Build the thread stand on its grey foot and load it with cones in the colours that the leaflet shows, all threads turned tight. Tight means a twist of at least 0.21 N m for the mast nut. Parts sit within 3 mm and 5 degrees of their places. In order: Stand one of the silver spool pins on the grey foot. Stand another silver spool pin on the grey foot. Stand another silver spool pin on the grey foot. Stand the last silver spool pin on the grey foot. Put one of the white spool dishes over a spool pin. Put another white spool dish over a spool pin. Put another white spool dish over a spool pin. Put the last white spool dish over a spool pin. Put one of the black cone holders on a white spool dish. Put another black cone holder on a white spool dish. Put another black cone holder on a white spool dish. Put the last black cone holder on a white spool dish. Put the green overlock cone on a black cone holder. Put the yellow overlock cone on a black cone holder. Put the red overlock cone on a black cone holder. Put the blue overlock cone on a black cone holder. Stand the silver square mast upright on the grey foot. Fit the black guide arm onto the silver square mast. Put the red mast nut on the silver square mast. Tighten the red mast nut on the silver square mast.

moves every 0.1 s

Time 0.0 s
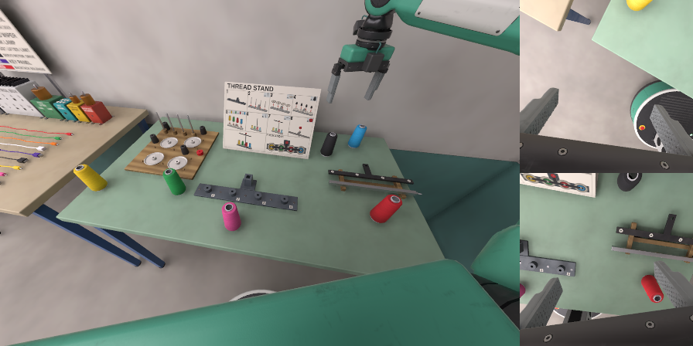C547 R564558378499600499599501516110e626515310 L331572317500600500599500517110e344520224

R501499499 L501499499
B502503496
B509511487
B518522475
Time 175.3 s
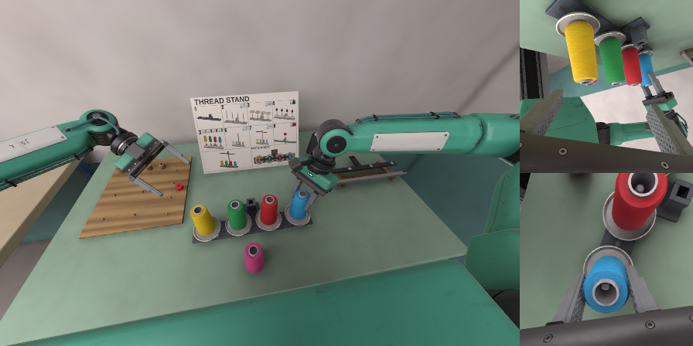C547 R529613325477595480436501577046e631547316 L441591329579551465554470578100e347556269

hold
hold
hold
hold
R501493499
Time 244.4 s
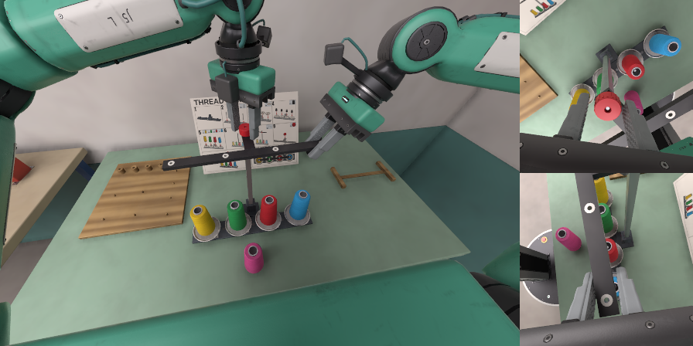C547 R525561324448585491483500599024e640523296 L490555332499600501586502450040e402519312

L499498499500444499500e499482491
L499499499500444499500
L500499499500444499500e500481490
L500499499500444499500
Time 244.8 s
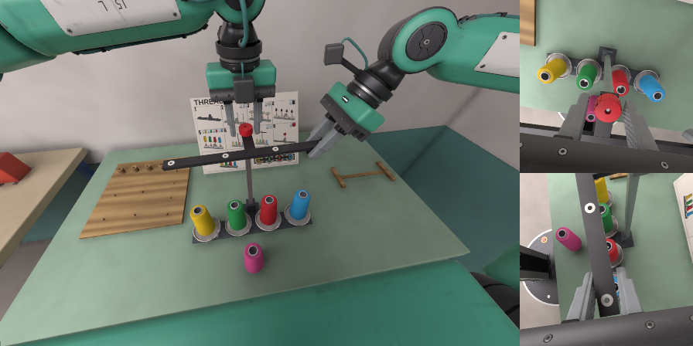C547 R525561324448585491483500599024e640523296 L490555332499600501596501528040e401511308

L499498498501445499500
L499499498501444499500e501480488
L499499498500444499500
L499499499500444499500
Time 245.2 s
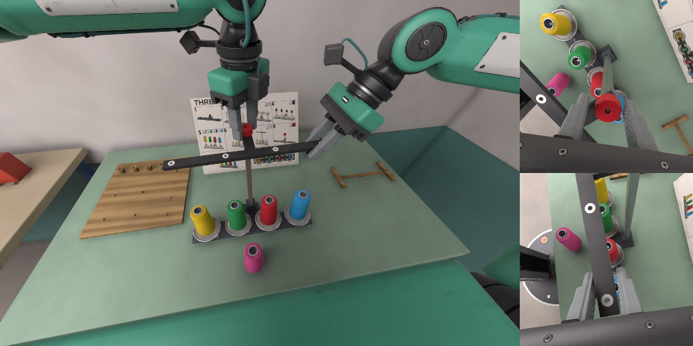C547 R525561324448585491483500599024e640523297 L490555332499600501546500589040e402502303

L499499499501444499500e505480486
L499499499501443499500
L500499498500444499500e507479485
L500499499500444499500
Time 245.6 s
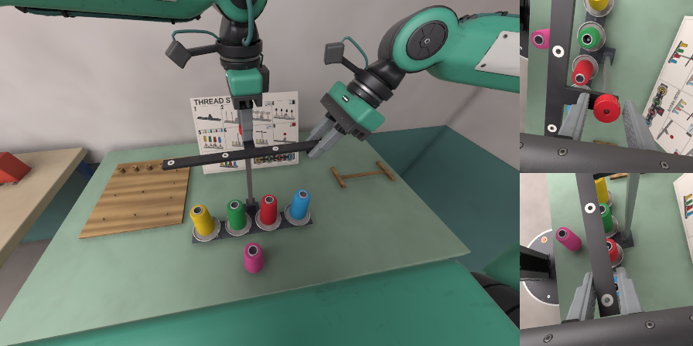C547 R525561324448585491483500599024e640522297 L490555332499600501476499597040e404493297

L499499499501444499500e509478484
L499499499501444499500
L499499498501445499500e512478482
L499499499500444499500
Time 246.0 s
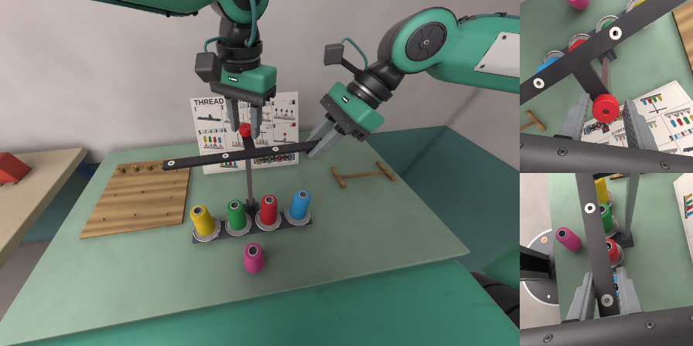C547 R525561324448585491483500599024e640522297 L490555332499600501409498540040e409484289

L499499499500444499500
L499499499501445499500e518479480
L499500498501444499500
L500499498500444499500
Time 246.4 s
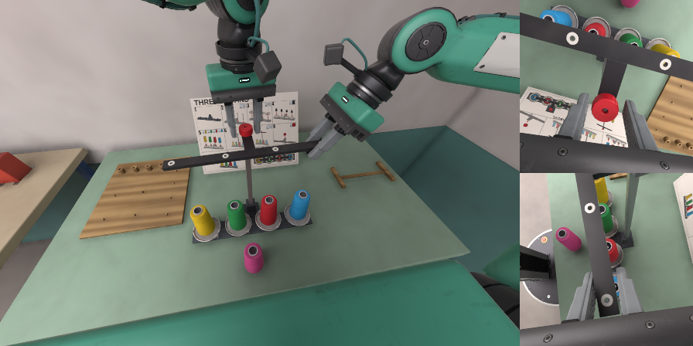C547 R525561324448585491483500599024e640523297 L490555332499600501408499461040e416475281

L499499499500444499500e516489487
L499499500501454499500
L499499499500477500500
L499499499500493500500
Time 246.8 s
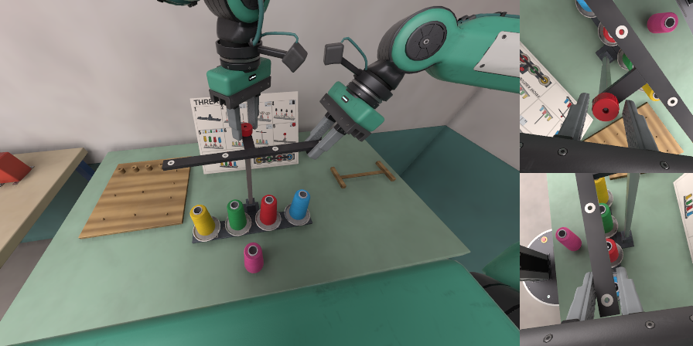C547 R525561324448585491483500599024e640522297 L490555332499600501439500420040e421471275

hold
hold
L499499498500501500460
hold
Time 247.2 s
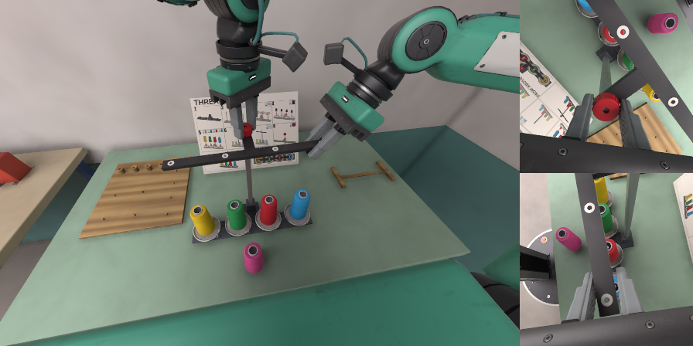C547 R525561324448585491483500599024e640522297 L490555332499600501439500420027e421471275

hold
hold
L499499498500511500500
L499499498500532501500
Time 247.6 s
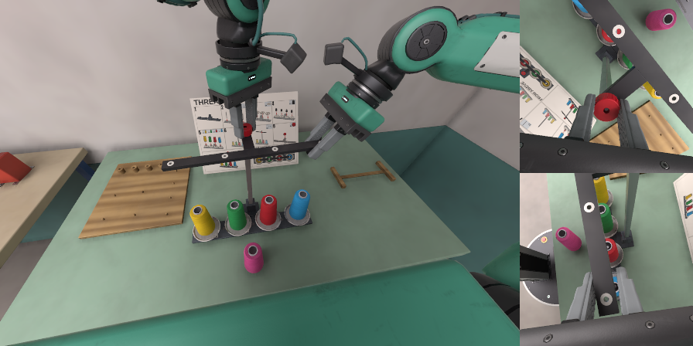C547 R525561324448585491483500599024e639522297 L490555332499600501430500428026e420471276

L499499499500549501500
L499499499500556501500
L499499498499557500500
L499499498499556500500
